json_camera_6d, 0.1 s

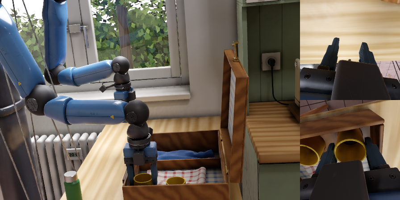R -20 250 1180, 9 95 28, -99 5 13, 59. L -97 74 1618, 10 95 28, -35 30 -89, 44. Base. Camera 659, -10 -95 -28
{"right": {"position": [-0.020, 0.250, 1.180], "rotation": [-0.109, 0.293, -0.950, -0.990, 0.054, 0.130], "gripper": 0.059}, "left": {"position": [-0.097, 0.074, 1.618], "rotation": [0.933, 0.008, -0.361, -0.347, 0.298, -0.889], "gripper": 0.044}, "base": [0.000, 0.000, 0.000]}

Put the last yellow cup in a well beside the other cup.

{"right": {"position": [-0.019, 0.255, 1.182], "rotation": [-0.109, 0.293, -0.950, -0.990, 0.055, 0.130], "gripper": 0.054}, "left": {"position": [-0.097, 0.074, 1.618], "rotation": [0.933, 0.008, -0.361, -0.347, 0.298, -0.889], "gripper": 0.044}, "base": [0.000, 0.000, 0.000]}
